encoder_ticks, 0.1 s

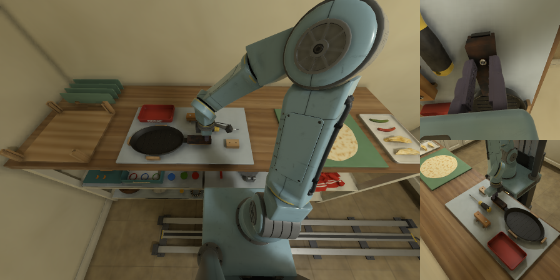R joints 4 21 44 129 -35 45 -48, 367 203 73, 0 1 -100, -100 -6 0, 18. Torso joints 475. Camera 11 185 590, 55 1 -83, 1 -100 0
2088,2283,2554,3511,1653,2555,1504,18,475

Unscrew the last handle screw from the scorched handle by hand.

2015,2268,2469,3506,1703,2543,1782,18,475
